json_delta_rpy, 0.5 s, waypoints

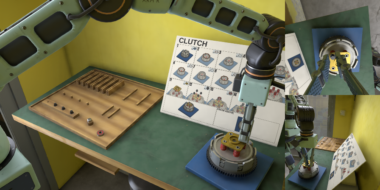R 565 -369 131, 0 0 -100, -97 -26 0, 18. Base. Camera 8 -545 610, 59 60 -54, 69 -72 -6

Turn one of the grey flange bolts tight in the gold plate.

{"arm": {"position": {"x": 0.0, "y": 0.0, "z": -0.9}, "rotation": {"roll": 0.0, "pitch": 0.0, "yaw": -0.1}, "grip": 0.05}, "base": {"forward": -0.1, "left": 0.1, "turn_left": 0.0}}
